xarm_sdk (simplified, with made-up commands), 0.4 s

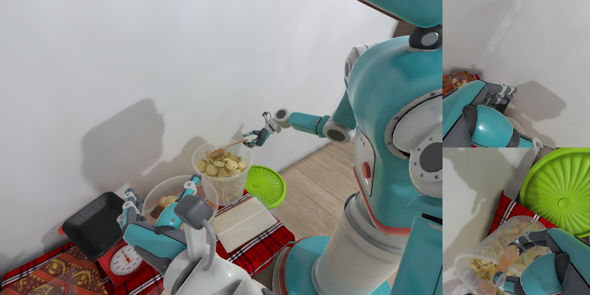R 350 -327 185, 95 31 -2, -3 3 -100, 26, tips 10 13 82, 16 49 83, 4 49 83, -6 27 40, -14 26 37. L 392 202 499, 23 -97 -5, -94 -24 25, 63, tips 10 8 81, 14 -69 82, 3 -70 83, -8 -70 80, -19 -69 68. Camera 291 340 677, 18 -76 -62, -98 -20 -4
right.set_servo_cartesian([349.8, -327.0, 185.3, -91.3, 2.1, -71.8])
right.set_gripper_position(355)
right.move_thumb(10.1, 13.0, 81.5)
right.move_index(15.8, 49.5, 82.5)
right.move_middle(4.2, 49.2, 82.7)
right.move_ring(-6.1, 26.8, 40.3)
right.move_little(-14.1, 25.6, 36.8)
left.set_servo_cartesian([392.1, 201.8, 499.1, 101.9, -75.3, 1.8])
left.set_gripper_position(850)
left.move_thumb(9.9, 7.6, 81.4)
left.move_index(13.9, -69.4, 82.1)
left.move_middle(2.6, -69.7, 82.7)
left.move_ring(-8.3, -70.2, 80.2)
left.move_little(-18.6, -68.6, 67.6)

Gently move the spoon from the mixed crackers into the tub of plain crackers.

right.set_servo_cartesian([347.9, -328.2, 185.7, -91.3, 2.1, -71.8])
right.set_gripper_position(340)
right.move_thumb(10.3, 13.4, 82.4)
right.move_index(15.8, 48.5, 82.5)
right.move_middle(4.2, 49.4, 82.6)
right.move_ring(-7.1, 26.7, 43.4)
right.move_little(-14.2, 25.6, 39.8)
